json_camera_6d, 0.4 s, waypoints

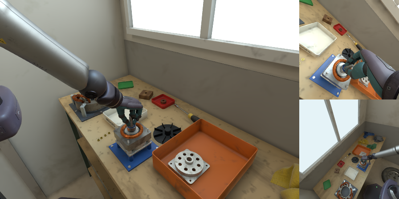R -73 84 634, 6 85 52, 70 -41 59, 5, tips 15 37 124, 23 57 126, 6 58 125, -10 43 56, -22 42 51. Base. Camera 1360, -5 -86 -51
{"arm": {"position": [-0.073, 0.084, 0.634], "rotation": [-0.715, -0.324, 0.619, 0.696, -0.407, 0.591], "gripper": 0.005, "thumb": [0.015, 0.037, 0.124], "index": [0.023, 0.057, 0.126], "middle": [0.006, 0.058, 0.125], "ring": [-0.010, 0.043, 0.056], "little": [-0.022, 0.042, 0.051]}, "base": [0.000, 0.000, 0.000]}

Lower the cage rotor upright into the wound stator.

{"arm": {"position": [-0.073, 0.085, 0.634], "rotation": [-0.716, -0.332, 0.614, 0.696, -0.399, 0.597], "gripper": 0.000, "thumb": [0.018, 0.061, 0.114], "index": [0.021, 0.043, 0.120], "middle": [0.005, 0.046, 0.119], "ring": [-0.011, 0.043, 0.056], "little": [-0.022, 0.042, 0.051]}, "base": [0.000, -0.001, -0.001]}
